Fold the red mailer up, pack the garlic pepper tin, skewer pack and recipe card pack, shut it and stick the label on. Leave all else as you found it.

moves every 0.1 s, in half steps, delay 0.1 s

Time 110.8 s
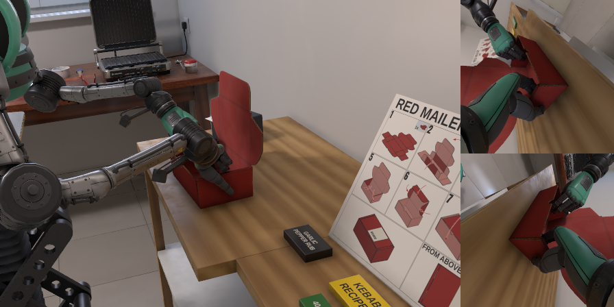C521 R487629521549586515466503594003t512535624i522554622m509554623r490544555l478542550e413585437 L468626570545587521463497593019t515469624i524434625m507437626r490460566l478461559e362584612

L499500503492500497500t504469486i498516495m499517491l501500497
L499498507479500492500r500500497
Rt508531486m496486492 L501498506476500492500r500500497l501500497
L502498504486500494500m498513494r500500497
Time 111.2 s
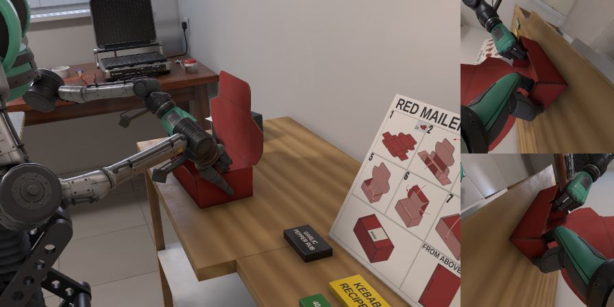C521 R487629521549586515466503594004t512535624i522554622m509554622r490544555l478542550e413585437 L468626571548587514463506593006t515463622i523442623m507442623r490460562l479461556e359583614

Lt504475489i499507498m498513494r500500497l500500498
Lr500500497l500500498
hold
L505502496505500502500r500499498l500499498
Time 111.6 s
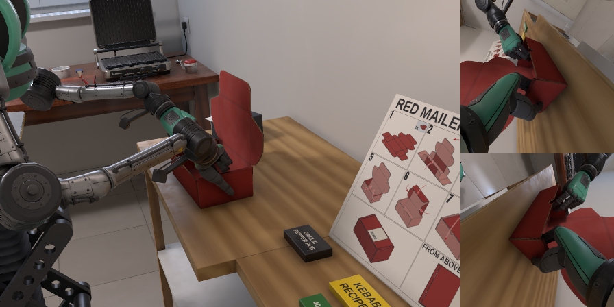C521 R487629521549586515466503594004t512535624i522554622m509554622r490544555l478542550e413585437 L468626571549586511463510592004t514462622i523443623m505443624r491460559l479461553e358583614

L504510494517500507500
L504516494521500508500
L504520494513500505500r499499499l500499499
L503526496t502487495i499504498m501507497
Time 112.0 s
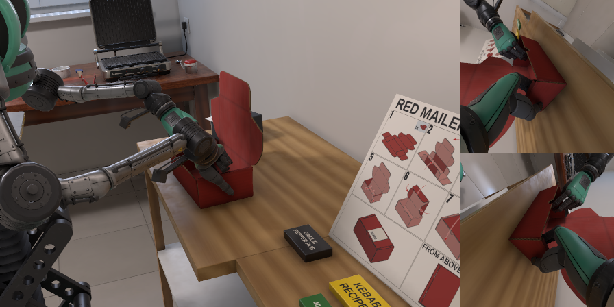C521 R487628521550585515466503594004t512535624i522554622m509554622r490544555l478542550e413585437 L468627571547586519463499593004t514462622i523443623m505443623r491459557l479460552e361583613

L503532496t500499500i500500501m500500501r500501500l500500501
L504532498502500504500t501499500i500500501r501501501l500501501
hold
L501524502503500505500t501496499r500500502
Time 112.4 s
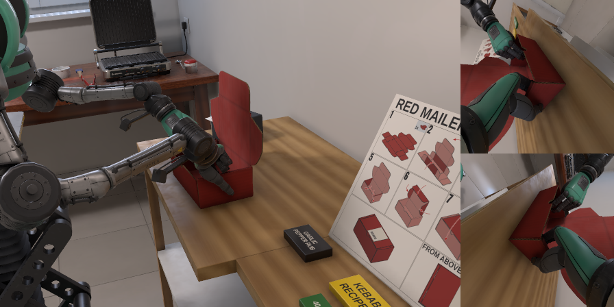C521 R487629521550586515466503594004t512535624i522554622m509554622r490544555l478542550e413585437 L469628571547586520463498593007t513466623i523443624m505443624r490459555l478460552e362584612

L499522503505500506500i500501500
L499522503509500509500t501495498i500502499
L498522501513500509500t501494498
L499524503516500510500t502494498i500503499m500500499
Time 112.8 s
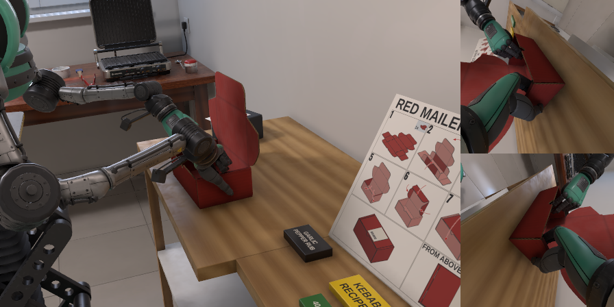C521 R487629521550586515466503594004t513535624i522554622m509554622r490544555l478542550e413586437 L469628571545586524463494593007t513465623i523443624m505443624r490459554l478460552e363584612

L497526504516500510500t502493498r501501504
L498528505513500509500t503501501i501496501m502498500r500501512l501501507
L496532506t502498501i500498501m501500501r500501511
Rm496485491 L496534506t502494499i500501500m501503500r500500508l501500503
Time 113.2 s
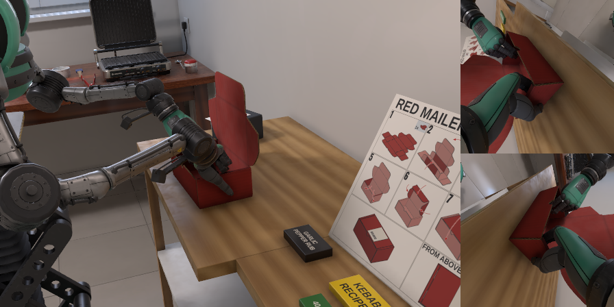C521 R486628521549586515466502594004t513535624i522554622m509554622r490544555l478542550e413585437 L469628571542585532463484592009t514466623i523442624m506442624r490460556l478461555e366584611

Lt502490497i499504499m500505499r500499504l501499498
Lt501502501i500498501m500496501r500500508l500500502
Rm498486492 Lr501501509l500500502
Lt501503501i501496501m500494501r501501511l501501502
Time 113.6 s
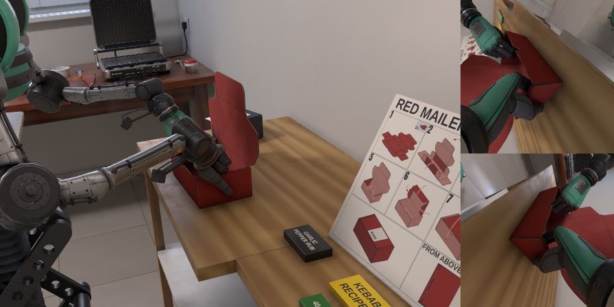C521 R486629521549586515466503594004t512535624i522554622m507554622r490544555l478542550e413585437 L469629571542585532463484591009t515466624i523441625m506442625r489459555l478461558e366584610

R503510501t504516495i500496499m500493497 L496520506497500504500t500507500i501493500m500493500r501501512l501500501
R504506500499498503500t501500500i501500500m504499499 L498500505491502500500t500509500i500491500m500491500r501500513
R506504499502496504500t501499500i500501500m504501500 L501488506488502497500i500492500r501500513
R505500497502496504500t501499500i499502500m501501500 L503488505488502497500r500499511
